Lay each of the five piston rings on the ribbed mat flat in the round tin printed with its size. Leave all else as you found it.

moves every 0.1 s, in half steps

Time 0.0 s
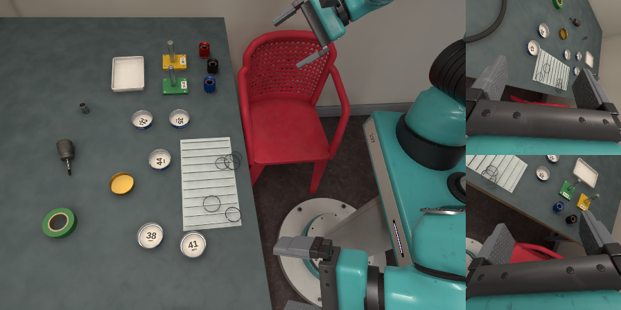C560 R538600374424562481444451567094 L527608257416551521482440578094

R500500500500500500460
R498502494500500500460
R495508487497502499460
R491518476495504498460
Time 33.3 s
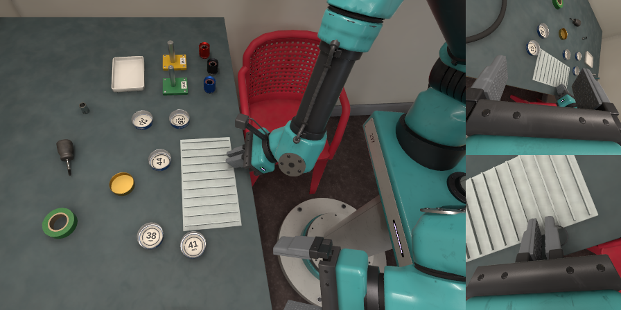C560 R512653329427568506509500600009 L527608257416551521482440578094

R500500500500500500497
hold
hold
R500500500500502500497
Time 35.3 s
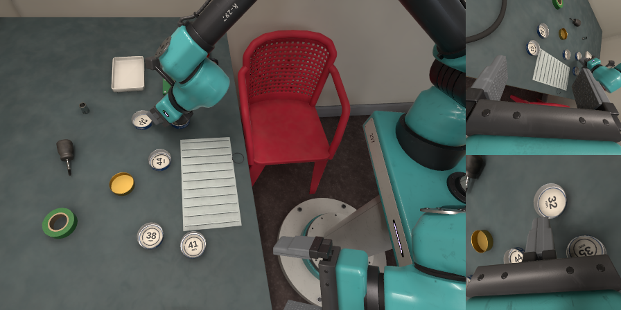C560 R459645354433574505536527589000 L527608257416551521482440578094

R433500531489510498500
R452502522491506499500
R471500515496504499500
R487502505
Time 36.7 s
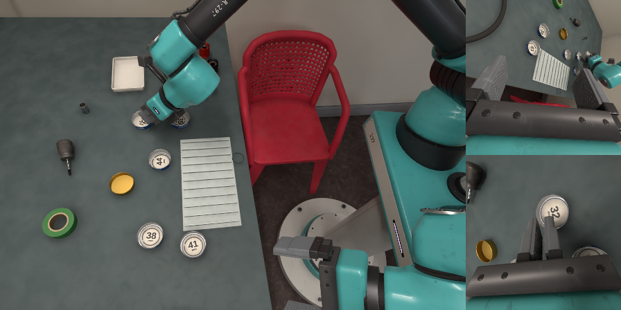C560 R458645353433574506538527589008 L527608257416551521482440578094

R586500450515492499500
R591500446515492499500
R588500444515492499500
R589502446516492498500
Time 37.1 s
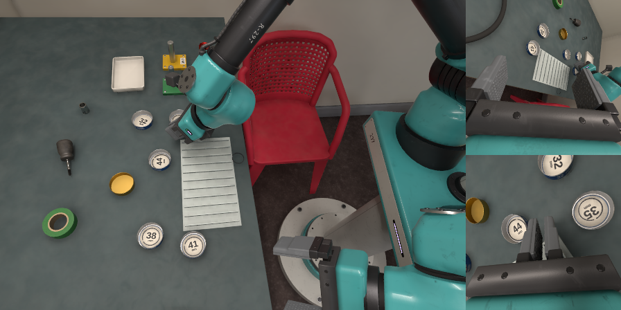C560 R477645342433574509532518593008 L527608257416551521482440578094

R591502446516492498500
R591502446515492499500
R589502446515492499500
R580502452514492497500
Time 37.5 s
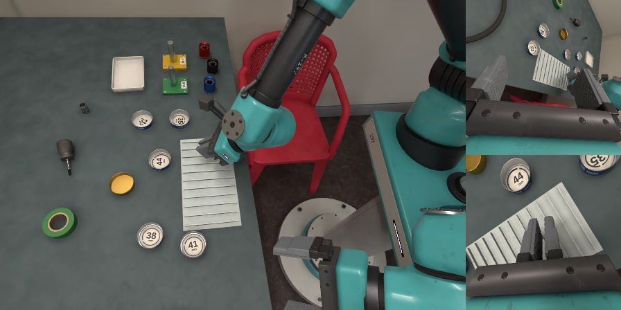C560 R496645330433573513526507596008 L527608257416551521482440578094

R570502458512494498500
R549502470508496499500
R529502481
R514500493502498499500
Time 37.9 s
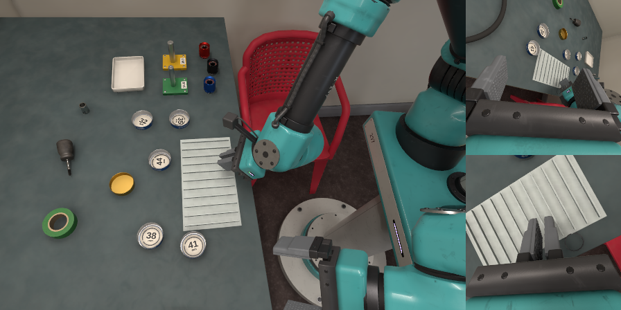C560 R508646323433573515523501597008 L527608257416551521482440578094

hold
R500500500
hold
R501500502
R505502509
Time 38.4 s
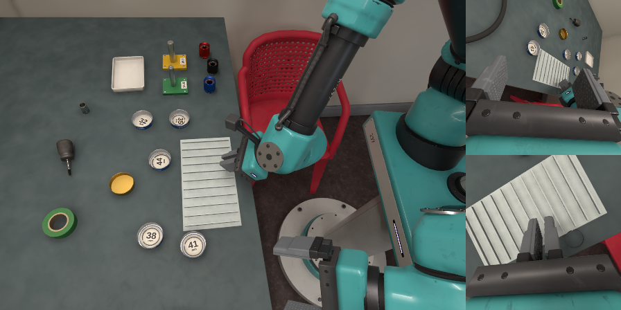C560 R508646323433573515522500598008 L527608257416551521482440578094

R511506517
R516514526
R520520531
R515526522
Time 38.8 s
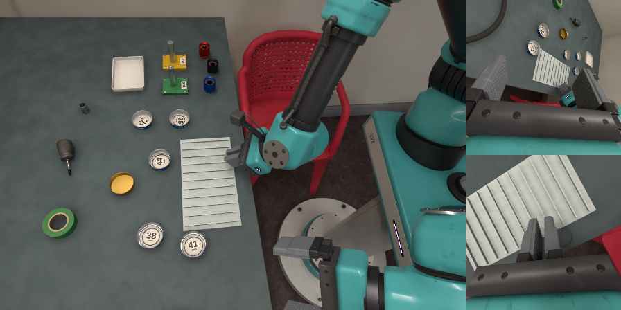C560 R512649328433573515522500598008 L527608257416551521482440578094

R505528509
R501522502
R501512502500502500500
R500506500
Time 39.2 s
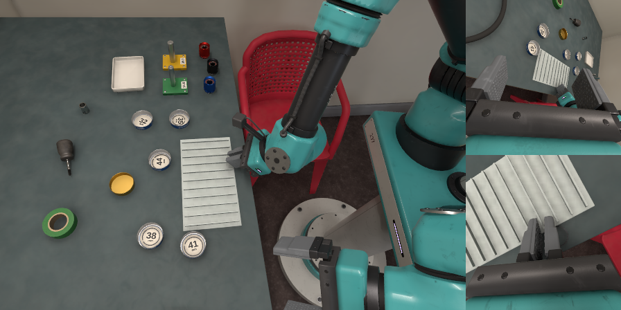C560 R512653329433573515522500597008 L527608257416551521482440578094

hold
hold
R500500500500500500497
hold
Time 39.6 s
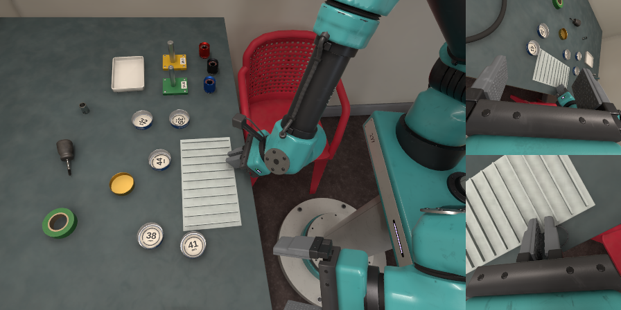C560 R512653329433573515523500597006 L527608257416551521482440578094

hold
R500500500500500500497
hold
hold
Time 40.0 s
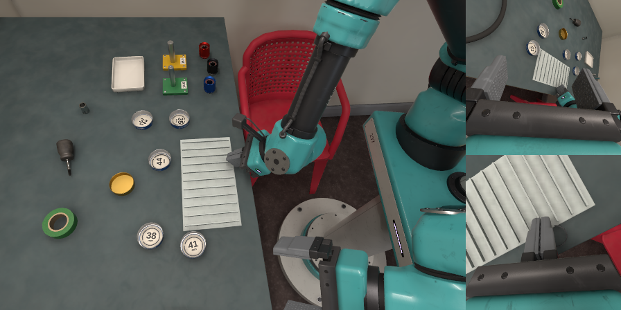C560 R512653329433573515523500597000 L527608257416551521482440578094

hold
R500494500
R500486500
R500474500
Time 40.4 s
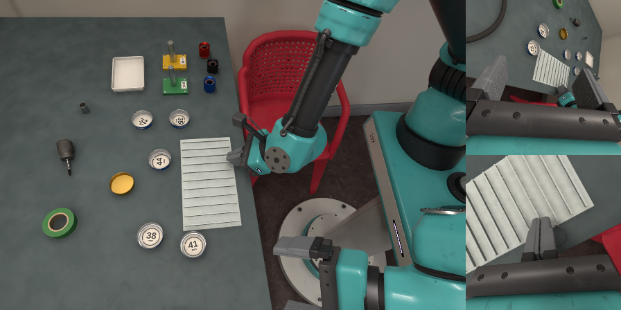C560 R512652329433573515523500597000 L527608257416551521482440578094

R500468500
R500472500
R500482500
R500492500
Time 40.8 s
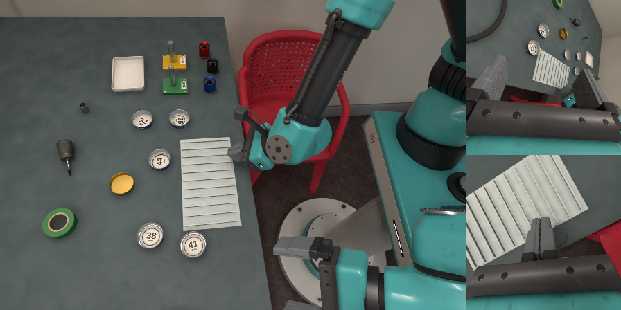C560 R512646329433573516523500597000 L527608257416551521482440578094

R500496500
hold
hold
R489500504
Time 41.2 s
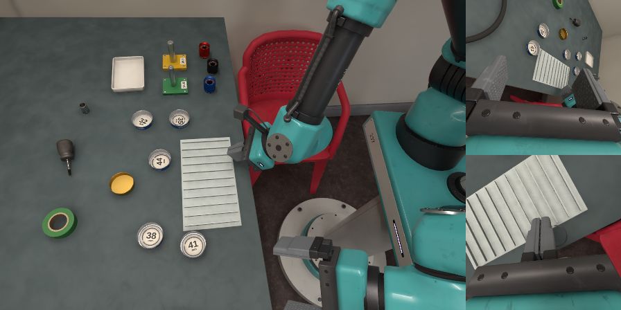C560 R512646329433573515523500597000 L527608257416551521482440578094

R476500511498502501500
R456500520494504502500
R436500530490504502500
R418500538490504502500
